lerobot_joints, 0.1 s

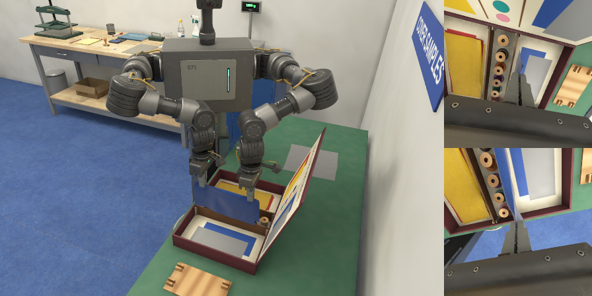R joints 99 3 -111 113 -68 0 136, 410 -40 996, 0 0 -100, 89 -46 0, 2. L joints 99 14 -115 103 -69 2 60, 499 126 996, 3 4 -100, 89 -46 0, 2. Torso joints 838. Base. Camera 1308 -41 1752, -83 7 -56, 8 100 0
{"right_j1.pos": 98.7, "right_j2.pos": 3.4, "right_j3.pos": -111.2, "right_j4.pos": 113.1, "right_j5.pos": -67.7, "right_j6.pos": 0.2, "right_j7.pos": 135.8, "right_grip.pos": 2, "left_j1.pos": 99.4, "left_j2.pos": 14.0, "left_j3.pos": -114.6, "left_j4.pos": 102.8, "left_j5.pos": -68.8, "left_j6.pos": 2.5, "left_j7.pos": 59.9, "left_grip.pos": 2, "t1.pos": 837.8, "forward.pos": 0.0, "left.pos": 0.0, "turn_left.pos": 0.0}

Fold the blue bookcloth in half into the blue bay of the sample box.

{"right_j1.pos": 97.2, "right_j2.pos": 3.3, "right_j3.pos": -112.2, "right_j4.pos": 111.5, "right_j5.pos": -67.2, "right_j6.pos": -1.1, "right_j7.pos": 134.3, "right_grip.pos": 1, "left_j1.pos": 98.4, "left_j2.pos": 12.4, "left_j3.pos": -116.1, "left_j4.pos": 100.8, "left_j5.pos": -68.5, "left_j6.pos": 1.4, "left_j7.pos": 59.2, "left_grip.pos": 0, "t1.pos": 838.7, "forward.pos": -0.1, "left.pos": 0.0, "turn_left.pos": 0.0}
